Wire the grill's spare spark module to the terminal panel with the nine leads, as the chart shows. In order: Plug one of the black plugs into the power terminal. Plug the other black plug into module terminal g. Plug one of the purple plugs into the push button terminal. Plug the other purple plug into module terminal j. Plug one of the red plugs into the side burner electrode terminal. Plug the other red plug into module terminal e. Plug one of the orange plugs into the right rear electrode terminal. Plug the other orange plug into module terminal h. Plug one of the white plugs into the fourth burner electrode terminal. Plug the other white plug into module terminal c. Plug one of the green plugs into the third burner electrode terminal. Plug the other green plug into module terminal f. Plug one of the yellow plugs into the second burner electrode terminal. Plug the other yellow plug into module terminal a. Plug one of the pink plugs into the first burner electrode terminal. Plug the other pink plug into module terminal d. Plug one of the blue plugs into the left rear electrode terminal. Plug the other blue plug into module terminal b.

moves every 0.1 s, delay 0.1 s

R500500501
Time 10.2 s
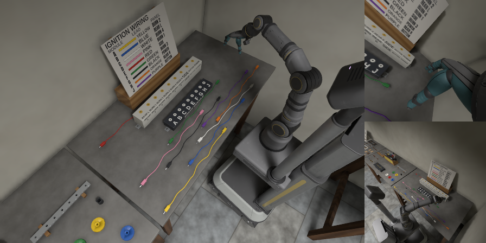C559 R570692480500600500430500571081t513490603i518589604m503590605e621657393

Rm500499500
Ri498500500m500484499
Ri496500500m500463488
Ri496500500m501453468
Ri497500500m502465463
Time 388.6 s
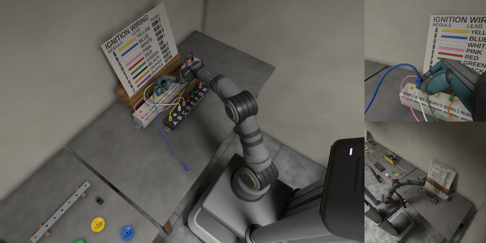C559 R477700412449572452424488564002t515528604i513547605m506538553e552645353

R453517506486496502500
R463524500490497502500
R473531496494498502500
R482537492
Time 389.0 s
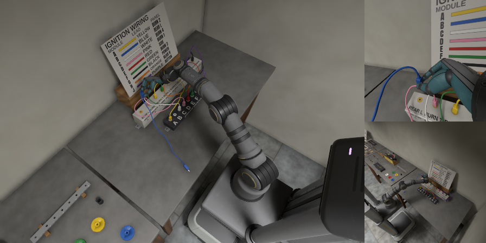C559 R459706414452560436420500560002t514528604i513547606m506538553e542665363

R489538491
R494535491
R496527494
R498519497t501524490i505475487
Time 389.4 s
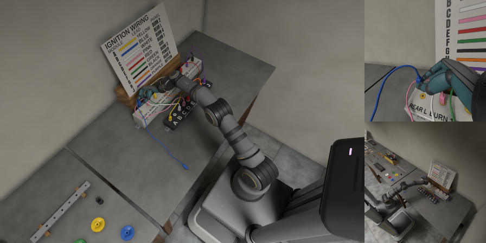C559 R453720410452557434419500559002t514528604i513547606m506538553e538671365

R499511499
hold
hold
hold
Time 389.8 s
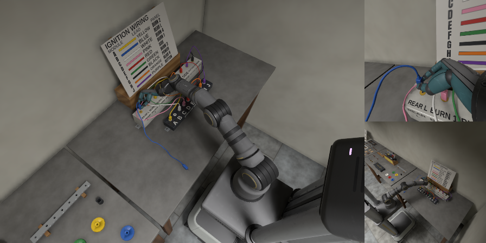C559 R452724410452558434419500559002t513528604i514547606m506538553e538673365

hold
hold
hold
R499503500
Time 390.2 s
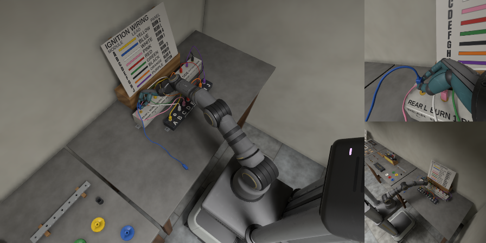C559 R452724410452558434419500559002t512528604i514547606m506538553e538673365

R497506500501500501500
R497508500
R498506500501500501500
R499505500
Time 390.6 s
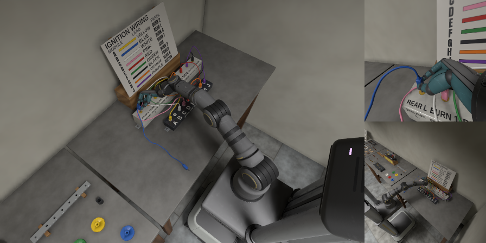C559 R452726410451558435419499559002t512528604i514547606m506538553e537674365

R500505500
R500505500
R501506500
R501508500
